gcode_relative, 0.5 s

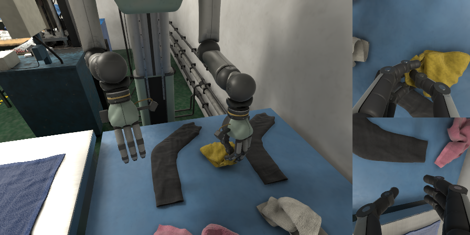R 525 -126 981, 37 6 -93, 92 14 37, 50, tips 0 -35 145, 23 32 146, 0 33 147, -23 33 146. L 550 190 903, 21 -1 -98, -90 -40 -19, 0, tips 0 5 142, 23 8 141, 0 -12 150, -23 10 141. Base. Camera 898 -68 1378, -77 15 -62, 21 98 -2

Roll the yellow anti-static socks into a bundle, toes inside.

T1 G91 G1 X0.0 Y0.0 Z0.0 A0.0 B0.0 C0.0 S50.0
T2 G91 G1 X-24.1 Y-8.6 Z-0.2 A1.4 B-11.3 C-4.5 S0.0
